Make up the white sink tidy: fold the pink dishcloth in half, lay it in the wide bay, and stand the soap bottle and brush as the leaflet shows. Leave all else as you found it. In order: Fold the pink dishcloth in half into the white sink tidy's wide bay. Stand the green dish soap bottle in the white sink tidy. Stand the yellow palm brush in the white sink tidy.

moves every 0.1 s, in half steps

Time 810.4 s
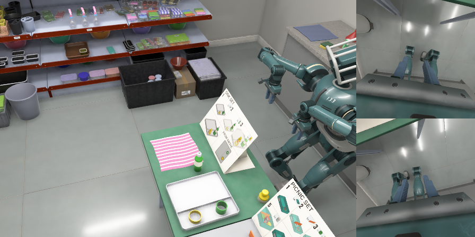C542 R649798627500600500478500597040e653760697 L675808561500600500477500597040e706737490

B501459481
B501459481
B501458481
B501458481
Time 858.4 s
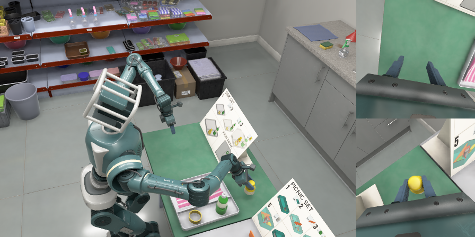C542 R602825485564576491485500401033e529761429 L502813572520598506531500405060e449738628

R394490518499534502500e499476510
R392490517499534502500
R392492509499536502500
R392494501500536500500
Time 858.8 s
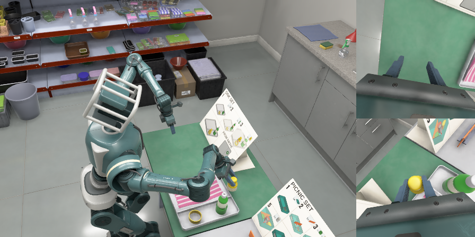C542 R580822487559576475461500408033e529757432 L502813572520598506531500405060e449738628

R392498486500536500500
R391502475499536502500
R393502468499538502500
R399502461499538502500
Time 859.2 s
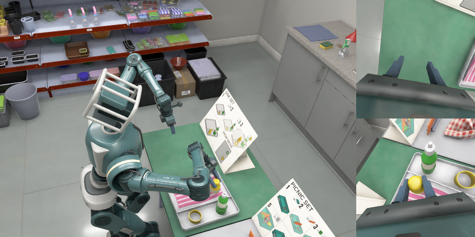C542 R557822482551576461438501421033e529756432 L502813572520598506531500405060e449738628

R410504443499536502500e491486485
R424504426499534502500e483478471
R434504412499532502500e475488446
R441506404499532502500e468504432
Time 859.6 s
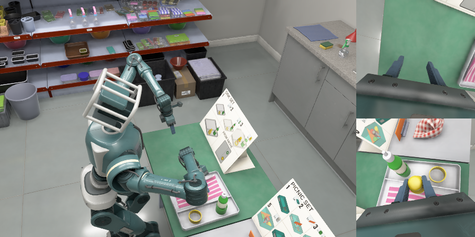C542 R542822466540577450422500438033e526754425 L502813572520598506531499405060e449738628

R448508408499530502500
R453512417499528502500
R468518442498518499500
R482520466498510499500
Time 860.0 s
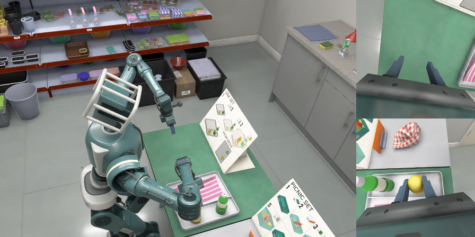C542 R534825451532576444413500451033e520757412 L502813572520598506531500405060e449738628

R493514488
R497506497
hold
hold
R502506499
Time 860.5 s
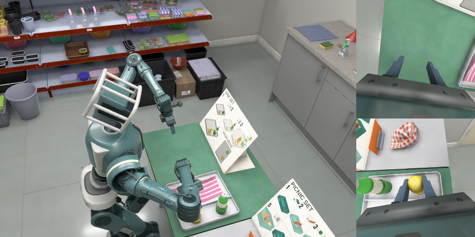C542 R533826450531576443412500452033e519758411 L502813572520598506531500405060e449738628

R504514499
R502522499
R500526500
R500524500
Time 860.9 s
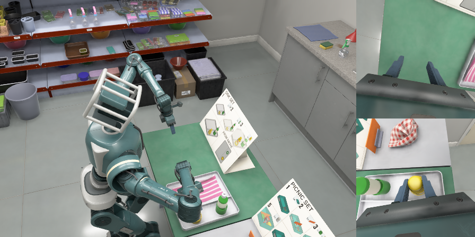C542 R533831450531576443412500452033e520760412 L502813572520598506531500405060e449738628

R502518501
R500510500
hold
hold
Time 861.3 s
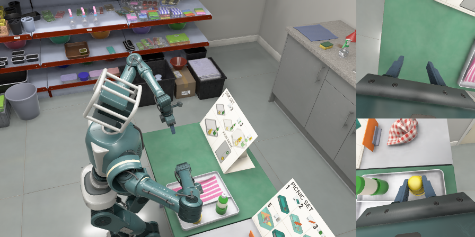C542 R533833450531576443412500452033e521761412 L502813572520598506531500405060e449738628

hold
R500508500
R500516500
R500516500
R499510502500500500529
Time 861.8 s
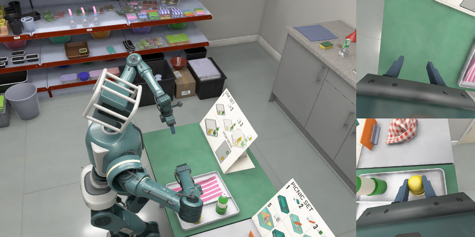C542 R533835450531576443412500452033e521763413 L502813572520598506531500405060e449738628

R499506502
hold
hold
hold
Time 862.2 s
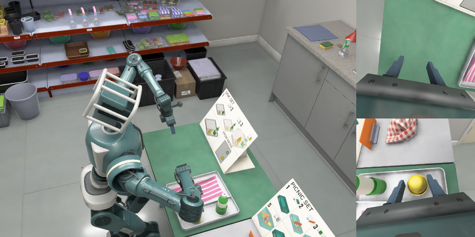C542 R533836450531576443412500452061e521763413 L502813572520598506531500405060e449738628

hold
hold
R499496502
R497492505
R489476518
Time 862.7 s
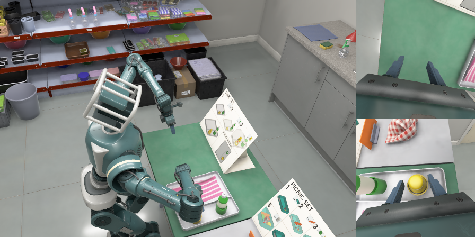C542 R533835450531576443412500452062e522763413 L502813572520598506531500405060e449738628

R484456529
R483434533e508458525
R484420531500500500540e499428527
R489412520500500500540e484412521
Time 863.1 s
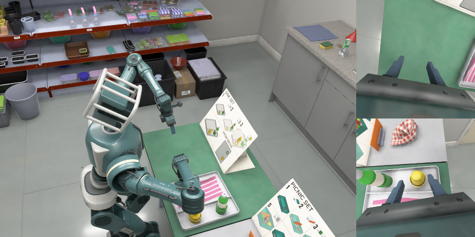C542 R530823457531577444412500452062e523754418 L502813572520598506531500405060e449738628

R494414509499500502540e471416507
R498432501499502502539e469434498
R498458499e478460498
R500480500
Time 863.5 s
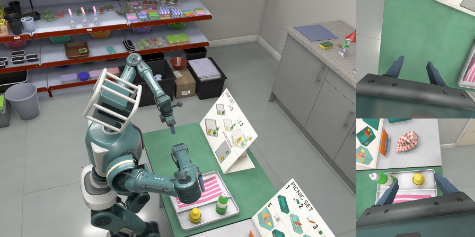C542 R529808458530577443412500453098e517740419 L502813572520598506531500405060e449738628

hold
hold
hold
hold
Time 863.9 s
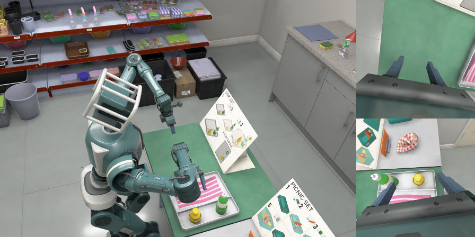C542 R529807458530577443412500453110e517739419 L502813572520598506531500405060e449738628

hold
hold
hold
hold
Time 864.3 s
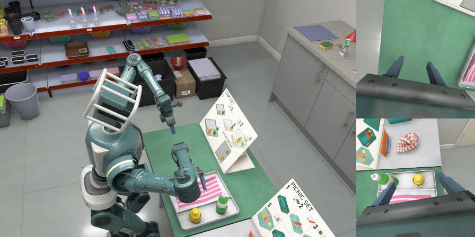C542 R529807458530577443412500453110e517739419 L502813572520598506531500405060e449738628

hold
hold
hold
hold
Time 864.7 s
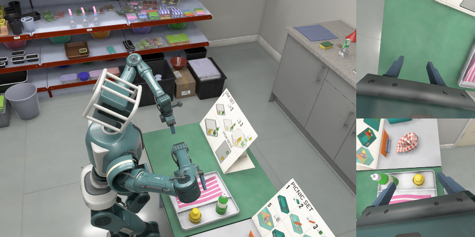C542 R529807458530577443412500453110e517739419 L502813572520598506531500405060e449738628

done
